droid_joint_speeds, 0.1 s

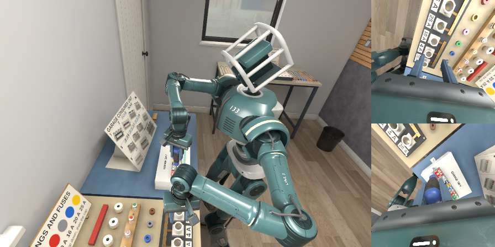R joints 103 -6 -91 84 -77 89 34, 371 123 236, 0 0 -100, 83 -56 0, 29. L joints 75 78 -68 113 -91 97 -56, 393 377 196, 2 0 -100, 100 -1 2, 42. Torso joints 452. Base. Camera 473 730 847, -17 -80 -58, -98 17 6

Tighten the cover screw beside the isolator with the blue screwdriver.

[-0.12, 0.02, 0.12, 0.02, -0.09, 0.11, -2.13, 1.00, 0.00, 0.00, 0.00, 0.00, 0.00, 0.00, 0.00, 0.62, 0.000, 0.000, 0.000, 0.00]
